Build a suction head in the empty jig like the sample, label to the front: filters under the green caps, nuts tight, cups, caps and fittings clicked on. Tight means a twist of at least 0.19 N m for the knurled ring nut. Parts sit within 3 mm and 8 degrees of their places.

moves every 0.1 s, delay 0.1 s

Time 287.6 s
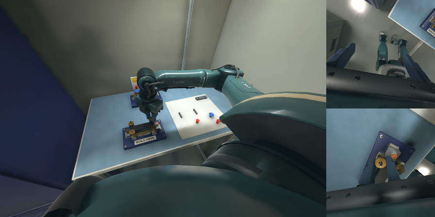C545 R487603334502600500576498435024e561553343 L418538257500600499582500557110e385498191 E466546

R499500499500559501500
R499500500500559501500
R498500500500559500500
R499500500501559500500
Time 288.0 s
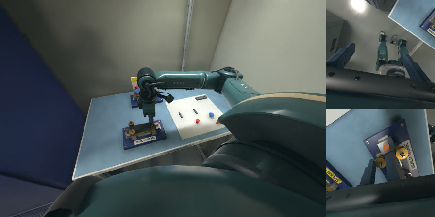C545 R487603334502600500496500400024e561555342 L418538257500600499582500557110e385498191 E466546

R499500500501558500500
R499500500501559501500
R499500500501559500500e500502500
R499500500500559500500
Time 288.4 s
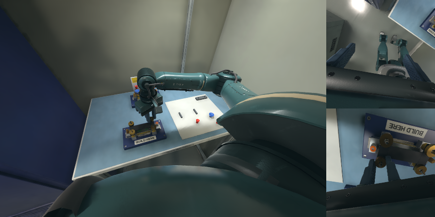C545 R487603334502600500420502441024e561558342 L418538257500600499582500557110e385498191 E466546

R500500500500559500500
R500500500500559500500
R500500501500559500500
R500500501501558500500
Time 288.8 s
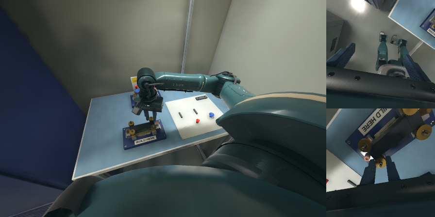C545 R487603334502600500403502526024e560559341 L418538257500600499582500557110e385498191 E466546

R500500500501559500500
R501501500500555500500
R501500500500533500500
R501500500500512500500
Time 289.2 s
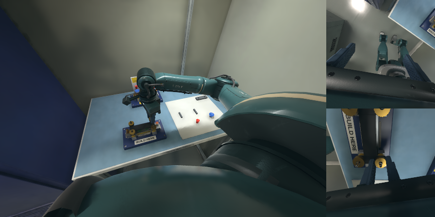C545 R487603334502600500453501588024e560562341 L418538257500600499582500557110e385498191 E466546

hold
hold
R500500500500475500510
R500499500500450500509
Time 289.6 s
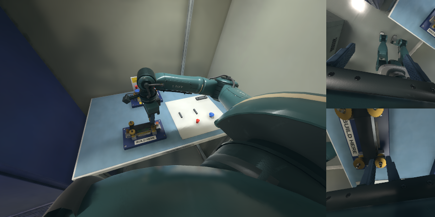C545 R487603334502600500453501588024e560563341 L418538257500600499582500557110e385498191 E466546

R500499500500441500500
R500500500500441500500
R500500500500441500500
R500500500500442500500e501492502
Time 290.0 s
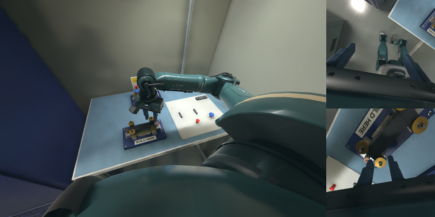C545 R487603334502600500402502519033e560560341 L418538257500600499582500557110e385498191 E466546

R500500500500442500500
R500500500500442500500
R500500500500441500500
R500500500500441500500
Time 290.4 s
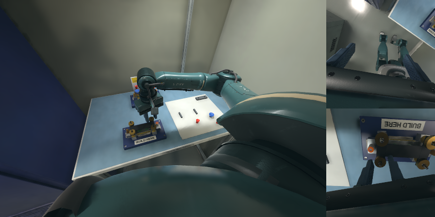C545 R487603334502600501424502436033e561557342 L418538257500600499582500557110e385498191 E466546

R499499500500441500500
R499500500500442500500
R500500500500441499500
R500500500500441499500
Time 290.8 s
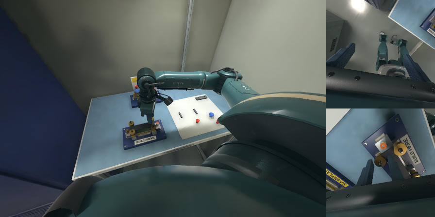C545 R487603334502600501503500400033e561556342 L418538257500600499582500557110e385498191 E466546

R500500500500442500500
R500500500499442500500e502491502
R500500500500442500500
R500500500500441500500
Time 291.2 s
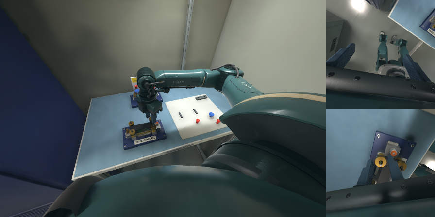C545 R487603334502600500579498439033e561553343 L418538257500600499582500557110e385498191 E466546

R500500500500441500500
R500500500500442500500
R500500500500442499500
R500500500500441499500
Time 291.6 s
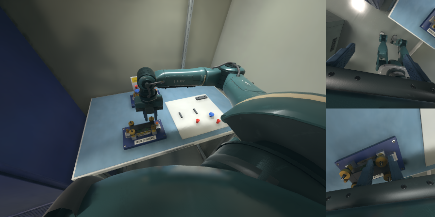C545 R487603334502600500597498525033e561551343 L418538257500600499582500557110e385498191 E466546

R500500500500441500500
R500500500500450500467
R500500500500492500500
R500500500500536500500
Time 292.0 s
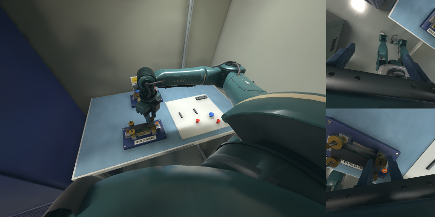C545 R487603334502600501554498584027e561550344 L418538257500600499582500557110e385498191 E466546

R500500499500555500500
R500500499500558500500
R500500499500559500500e500501500
R500500499500558500500
